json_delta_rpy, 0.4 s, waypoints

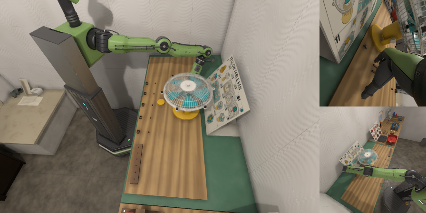R 325 -619 54, 2 43 -90, -97 -20 -12, 70, tips 15 -12 123, 15 102 125, 6 44 75, -10 40 66. Base. Camera -508 -907 887, 50 35 -79, 50 -87 -7

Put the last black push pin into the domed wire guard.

{"arm": {"position": {"x": -8.3, "y": -8.6, "z": -3.0}, "rotation": {"roll": -5.5, "pitch": 2.5, "yaw": -6.7}, "grip": 0.42, "thumb": {"thumb_x": 0.5, "thumb_y": 23.0, "thumb_z": -10.0}, "index": {"index_x": 0.0, "index_y": -19.2, "index_z": -11.2}, "middle": {"middle_x": 0.0, "middle_y": 0.0, "middle_z": 0.1}, "ring": {"ring_x": 0.0, "ring_y": 0.1, "ring_z": -0.7}}, "base": {"forward": -0.1, "left": 0.0, "turn_left": 0.0}}
